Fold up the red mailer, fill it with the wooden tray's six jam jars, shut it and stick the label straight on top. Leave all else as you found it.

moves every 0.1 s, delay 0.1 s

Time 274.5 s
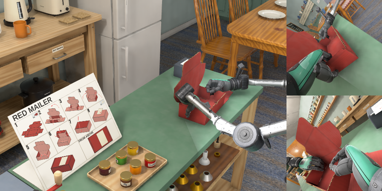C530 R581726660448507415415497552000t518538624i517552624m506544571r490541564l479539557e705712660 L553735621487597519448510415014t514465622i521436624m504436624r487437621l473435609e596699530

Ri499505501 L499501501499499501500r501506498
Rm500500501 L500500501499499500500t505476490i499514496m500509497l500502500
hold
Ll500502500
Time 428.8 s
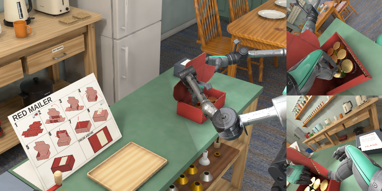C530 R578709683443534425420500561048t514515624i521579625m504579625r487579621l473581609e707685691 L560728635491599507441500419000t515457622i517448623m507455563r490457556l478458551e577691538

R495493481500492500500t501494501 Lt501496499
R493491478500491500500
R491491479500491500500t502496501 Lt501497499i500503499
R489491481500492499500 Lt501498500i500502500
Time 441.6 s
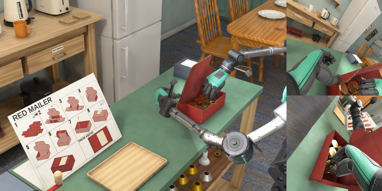C530 R584727648485598515426499433009t515533625i521557625m504558625r488559621l472561609e684681690 L533710625558535574579500438046t514483624i521421625m504421626r488421622l473419609e583700514

Ri502516503 L515495509500508499500t502506500
Rt501498500 L518494511500509499500t502506500
L519493514500509500500t503508501
Ri501516504 L519492516500509500500
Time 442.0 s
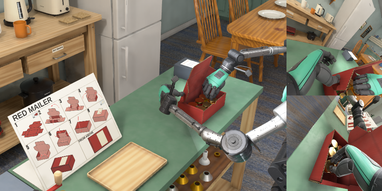C530 R583727648485598515426499433010t515532625i521558625m504558625r488559621l472561609e684681690 L540707628566534567571500429046t511482623i521421625m504421626r488421622l473419609e582700518

Rt501500500 L518491518500508500500t506509501
L514492517500507500500t505505501
R501514502 L510495515500506499500
Rt501499501 Lt503499500
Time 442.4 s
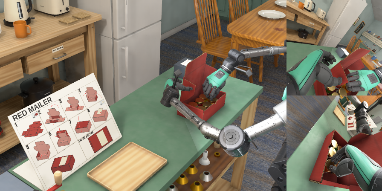C530 R584727648485598515426498433010t515534624i521560626m504558625r488559621l472561609e684681690 L547703635574534559562500422056t516492625i521421625m504421626r488421622l473419609e581699524

L499501504t502496500
Rt501499501i501513502 Lt501495500
Ri501512502 Lt500494500
Lt500494500
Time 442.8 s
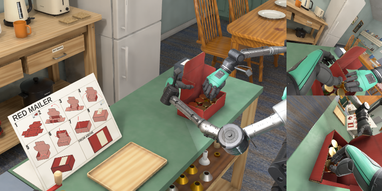C530 R584727648485598515426499433009t515535625i521560626m504558625r488559621l472561609e684681690 L547703635574534558562500421053t517489625i521421625m504421626r488421622l473419609e581699525

R500514501 Lt499495500
Ri502511502 Lt499495500
Lt498496500
Rt501500500
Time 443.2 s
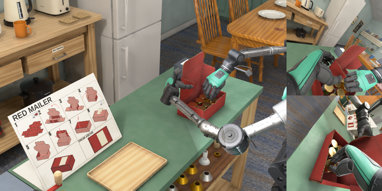C530 R584727648485598515426499433010t515534625i521559626m504558625r488559621l472561609e684681690 L547703635574534558562500421049t517486625i521421625m504421626r488421622l473419609e581699525

Ri501511502 Lt498497499
Lt498497499
Rt501501500i501511502 L497499499503502503500
L494495496507506506500
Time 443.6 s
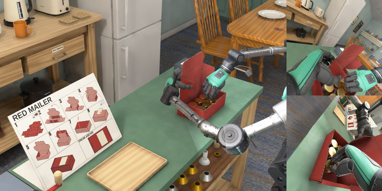C530 R584727648485598515426499433010t515534625i521559625m504558625r488559621l472561609e684681690 L547703635574534558561502421048t515484624i521421625m504421626r488421622l473419609e581699525

L495495494510508509500t499498500
Ri501510503 L500497493510507511500
Rt501502499 L507500492509505511500t500499500
L511502491509503511500
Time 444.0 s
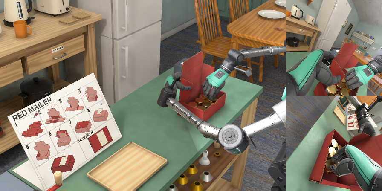C530 R583727648485598515426499433009t515534625i521560625m504558625r488559621l472561609e684681690 L547702631574538556551522417048t514484624i521421626m504421626r488421622l473419609e582701526

Ri501509502 L512504491509501511500t501500500
L512506493508501511500e509510485
L511508493507501511500t502500501i500502500
L510509494507500510500
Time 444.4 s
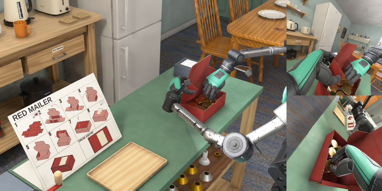C530 R583727648485598515426499433008t515536624i521559625m504558625r488559621l472561609e684681690 L553704627566544560544542421048t514484624i521420626m504421626r488421622l473419609e586705520

Ri501508503 L507508496505500507500
L503505499502500503500t502501500
Li500505500
Rt500499501 Li500506499
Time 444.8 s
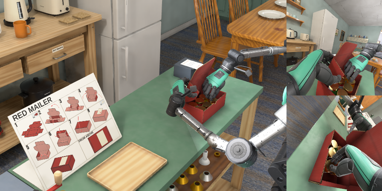C530 R583727648485598515426498433008t515536624i521559626m504558625r488559621l472561609e684681690 L554705626564545562542547423050t515485625i521418626m504421626r488421622l473419609e588708518

Rm500501500 Li500507499
Rt500492501i500515501m500506500r500506500l500506500 L496500505497501496500
Rt500485500i500522501m500512500r500512500l500509500 L488495510492501489500i500507500
Rt500477499i500530499m500516500l499515500 L482491513489501485500i500507500
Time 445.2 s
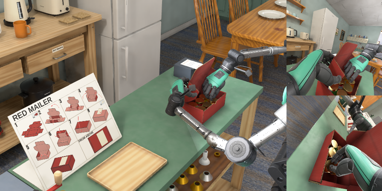C530 R584727648485598515426499433021t514529624i520565625m504567625r488567621l472568609e684681690 L551703629569543558545537419050t516486625i521421625m504421626r488421622l473419609e586706520

Rt500473499i501532499m500514500r500513500l500513500 L480489514489500484500
Rt502476499i500514498m500509500r500510500l500510500 L476490504491497487500
Rt503488499i500499500 L471493488493494491500
R502498501t504493499i500493501 L476497483496494495500t500498499i500498500
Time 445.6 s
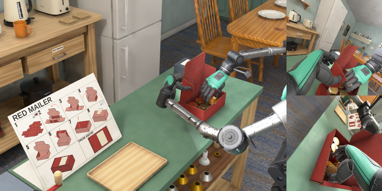C530 R583729648487598516426501433061t514507623i521588624m504578625r488578621l472580610e683682690 L542700628573537557553520418047t516486625i521426625m504421626r488421622l473419609e581699525

R503486500t503497500i500492501 L490499491t499499500i500496501
R503475500t502500501 L499500499500499500500t499500500
R504470499499499501500t500507501i500496500 Li500498500
R505469499499500500500t499510501
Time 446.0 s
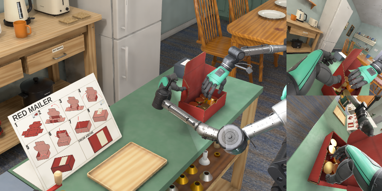C530 R585721648486598515426500433058t517506624i521580625m504579625r488579621l472581610e684679691 L540699626573536559556519419048t515485624i521422626m504421626r488421622l473419609e581699524

R507470500498501499500i500499500 L500500499
R510475504497504498500t499505501 Li500499500
R513481509495508497500
R515487514493511496500
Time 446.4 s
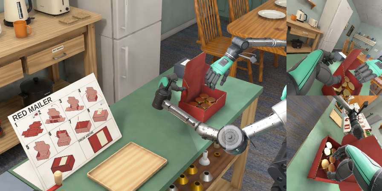C530 R589710650489599512422499437049t516514625i521579625m504579625r488579621l472581610e688675692 L539699626572536559556519419049t515485624i521421625m504421626r488421622l473419609e581699524

R517491517491513495500
R518493518490514495500e523492504
R518493518491514495500
R518493519491513495500
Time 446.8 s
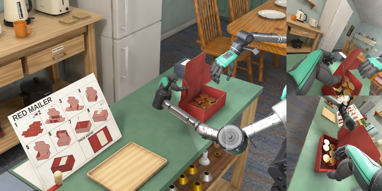C530 R596706657497600500411497454049t515515625i521579625m504579625r488579621l472581610e697672694 L539699626572536559556519419049t515485624i521421625m504421626r488421622l473419609e581699524

R519494519491513495500
R517494519490514495500
R514494518489513496500
R509496518488512497500
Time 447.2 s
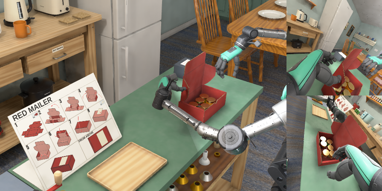C530 R604704665502599485404498473049t515515625i521579625m504579625r488579621l472581609e706670695 L540699626572536559556519419049t515485624i521421625m504421626r488421622l473419609e581699524

R503497517487511499500
R497499516486510500500
R494500515485510501500
R492500515484510502500
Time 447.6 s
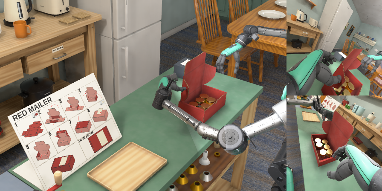C530 R603703671498592462401495491049t515515625i521579625m504579625r488579621l472581609e710671694 L539699626572536559556519419049t515485624i521421625m504421626r488421622l473419609e581699524

R493500515484510502500
R493500515485510503500
R492500515485510503500
R492501515484509502500
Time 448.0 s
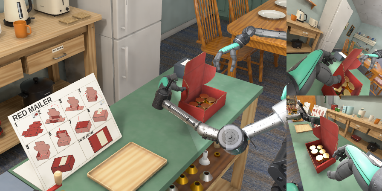C530 R599702677488581443401491507049t515515625i521579625m504579625r488579621l472581609e711673694 L540699626572536559556519419049t515485624i521421625m504421626r488421622l473419609e581699524

R492501514484509502500
R493501514485510502500
R493501514485510502500e501503499
R493500514484510503500
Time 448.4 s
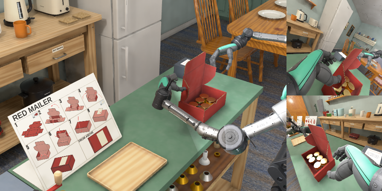C530 R595702682479568429403492521049t515515625i521579625m504579625r488579621l472581609e711676693 L539699626572536559556519419049t515485624i521421625m504421626r488421622l473419609e581699524

R493501514484509503500
R493502513484509502500
R492501513485510502500
R490501511486509502500
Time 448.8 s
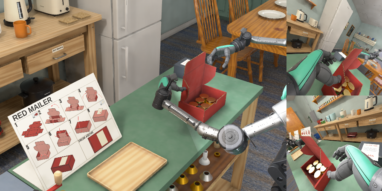C530 R591701687467549419407495536049t515515625i521579625m504579625r488579621l472581609e710679693 L539699626572536559556519419049t515485624i521421625m504421626r488421622l473419609e581698524

R487501507487507502500
R480500499489503501500
R473500492493499501500
R477500490497497501500
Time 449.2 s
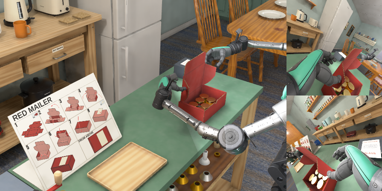C530 R583701687462535414409500541049t515515625i521579625m504579625r488579621l472581609e703684692 L540699626572536559556519419049t515485624i521421625m504421626r488421622l473419609e581698524

R489500494
hold
R501499500
hold
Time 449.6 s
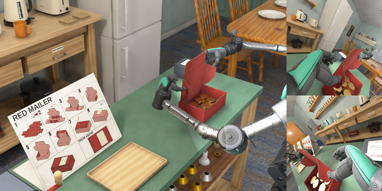C530 R580701686463534414408500539049t515515625i521579625m504579625r488579621l472581609e700685691 L540699626572536559556519419049t515485624i521421625m504421626r488421622l473419609e581698524

hold
hold
L501499499
hold
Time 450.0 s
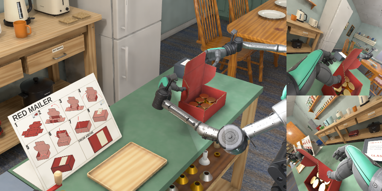C530 R580701686463534414408500539049t515515625i521579625m504579625r488579621l472581609e700685691 L540699626572536559556519419049t515485624i521421625m504421626r488421622l473419609e581699524

hold
hold
R498499492503498504500
R497498483505496508500 L501500500
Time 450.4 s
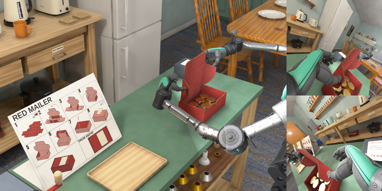C530 R580701685463535414408497538049t515515625i521579625m504579625r488579621l472581609e700685691 L540699626572536559556519419049t515485624i521421625m504421626r488421622l473419609e581699524

R496498479506495510500e499506498 L503499501
R496497480506495510500 L505499503501501501500
R495498480505495508500 L509499506502502502500
R495499479504495507500 L514499508503503503500
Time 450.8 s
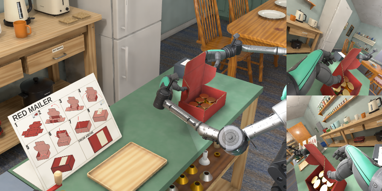C530 R578700675465537414406480529049t515515625i521579625m504579625r488579621l472581609e699688690 L543699628573537558554521419049t515485624i521421625m504421626r488421622l473419609e581699524

R497501479504496507500 L517500508503503505500e502503500
R499502481505497507500t499500499 L518501507504503506500e503505498
R502504483506498507500 L518504503505503507500e505508495
R506507485507499507500 L517507499506502508500
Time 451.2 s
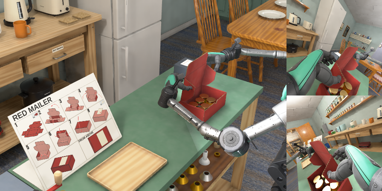C530 R578702667465541416408468523049t514515624i521579625m504579625r488579621l472581609e699692688 L550701630572540557548531418049t515485624i521421625m504421626r488421622l473419609e583702523

R508509488507499508500 L514508495507500510500
R509510490508500509500 L512510494507500510500
R509511492508500509500t501500501 L510511494506500510500
R508511493508501509500 L508511494507499510500
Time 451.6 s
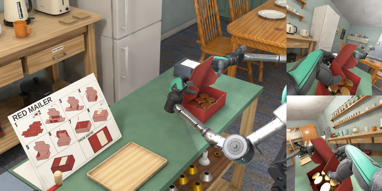C530 R581706664460545420412456519050t514515624i521580625m504579625r488579621l472581609e704696686 L554704628566545560543544421049t515485624i521421625m504421626r488421622l473419609e587707519

R507512493509501509500e510516489 L507512494507499510500
R507513494509501510500 L508512494508500511500
R508514494510500511500t500501500i500497500 L508512495509500512500i499501500
R507514494509500510500i500496500 L507512495508499512500
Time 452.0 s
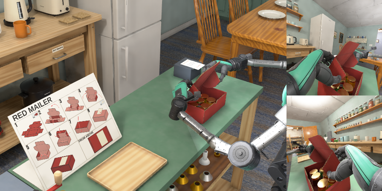C530 R584711662452549427420441513050t515514625i521581625m504579625r488579621l472581609e708703682 L557710626557548566535559427049t515485624i521420625m504421626r488421622l473419609e593712516

R504509496506500506500 L504508497505499507500i500502500
R501504498502500502500i500495500 Li500501500
hold
Ri500494500
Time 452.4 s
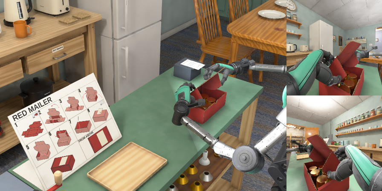C530 R585713661449549430424436510050t515515625i522580626m504579625r488579621l472581609e709705680 L558712625554549569531564430049t515486624i521422625m504421626r488421622l473419609e595714516

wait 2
Rt500501499i499494499 L501499501
hold
Rt499501499i499494499 Lt500498500
Ri499494499
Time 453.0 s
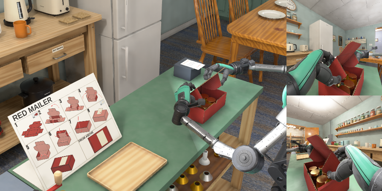C530 R585713661449549430424436510050t515514624i521580625m504579625r488579621l472581609e709705680 L558712625554549569531564430049t515486624i521422625m504421626r488421622l473419609e595714516

Rt500502500
Ri499493500
R501501499503500501500 L501500500500500504500
R502501498510501503500t500502501 L502500499500500511500
R503501498515501503500 L503501498500499516500
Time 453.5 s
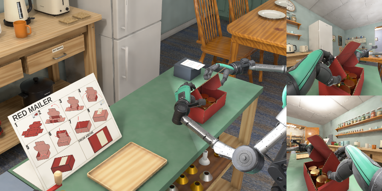C530 R585713661447552433426433507049t515515624i520579626m504579625r488579621l472581609e710705680 L558712625550553569527566430049t515486624i521422625m504421626r488421622l473419609e595714515

R503500497517501503500i500493499 L504501497501499517500t501498500
R504500497517501504500i501494499 L504501497501499517500
R504500497517501504500 L503501497500499517500t501498500e500497489
R504500497517501504500 L503501497500499517500
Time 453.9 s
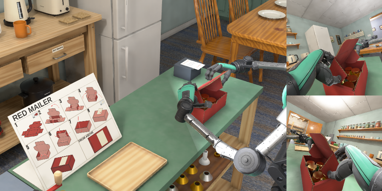C530 R587714661442564449430429491048t515515625i521577625m504579625r488579621l472581609e713702681 L559713624534563570510571430049t515485625i521421625m504421626r488421622l473419609e596713511

R503500497517500504500t501501500 L504502497500499517500
R504500497516500504500e506490506 L504502498500499517500
R504500497515500502500i500498500 L504502498498500515500i501500500
R503501497513499498500t501501499 L504502497495502512500
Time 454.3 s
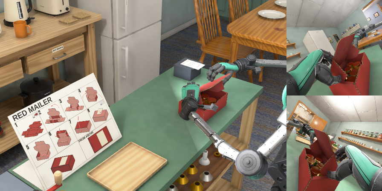C530 R588714660439571465433430474047t515515625i521576625m504579625r488579621l472581609e716698684 L559714623517571569494570429049t515485625i521421625m504421626r488421622l473419609e596713507

R503501497511497494500i501499501 L504502497492503509500t500498499
R503502497509496491500t500499500i501500500 L503503497489504507500t499500500i500501500
R503502498508495488500i501501500 L503503497486504505500t499501500
R503503498507495486500 L503503498485505504500i500502500
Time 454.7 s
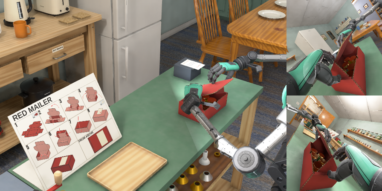C530 R590715660449582473428443461047t516515624i521576625m504579625r488579621l472581609e713690688 L561716621512582556483557420048t515484624i521420625m504421626r488421622l473419609e591707506

R503503498508495486500i500501500 L502504498485505504500t500501500
R503504498508495486500i500501500 L502505498484505504500
R502504498508495485500 L502505498483505505500
R501505498509495485500i500501500 L502506499483505505500i501503499
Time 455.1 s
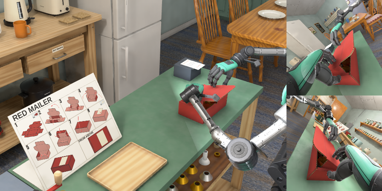C530 R592718659470593481421464450049t515515625i521578625m504579625r488579621l472581609e706686691 L562718620510593534474536410049t515485624i521419626m504421626r488421622l473419609e585701511

R500505498510496485500 L502506499483504505500i501504499
R500504498507497488500 L502505499487503505500
R500501499504498494500 L501502499494502503500i500504500
hold
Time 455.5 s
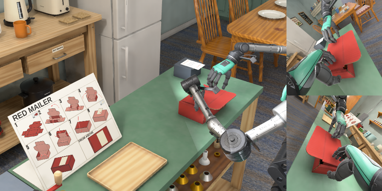C530 R592720659486599490419483444049t515515625i521579625m504579625r488579621l472581609e699685691 L562720619506598517468518407049t515485624i522421625m504421626r488421622l473419609e581698515

hold
hold
hold
R499501502 L504495495502494499500t500503500i500500501m500498499r500498500l500498500
R498502505500499500500 L509489490504488499500t500508500i500493501m500492500r500492500l500492500e505497473
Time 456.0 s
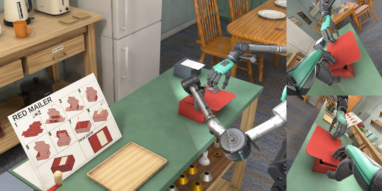C530 R592720659486599490419483443049t515515625i521579625m504579625r488579621l472581609e699685691 L562720619506598517469518407048t515485624i521422625m504421626r488421622l473419609e582698514

R498502505500498500500 L513487490505485499500t500509500i500489500m500491500r500491500l500492499e507495469
R498502506500498500500i499499500 L515488494505485499500
R498503507 L516491500505484499500l500499500
R497503507500499500500 L518493506504484500500
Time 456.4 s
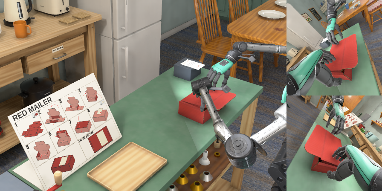C530 R591720661486598490421483442049t515515625i521580625m504579625r488579621l472581609e698685691 L568715616502597525490525404066t515494624i521412625m504413625r488412622l473413610e585696502

R497503506 L520495511503484500500
R498503505500499500500 L521495514503484500500
R498503504 L522496515503484500500
R499504503i500498500 L522496515503484501500
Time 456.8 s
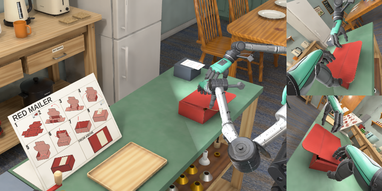C530 R590721664486598489422482440049t515515625i521580625m504579625r488579621l472581609e697686691 L577712622495595530516530406067t515494624i521412625m504412625r488412622l472410609e586700504

R499504502501500499500 L519498514503484501500
R499504502 L517502513503485501500
Ri499498500 L512508510504487501500
R499503501i499498500 L508512507504489501500
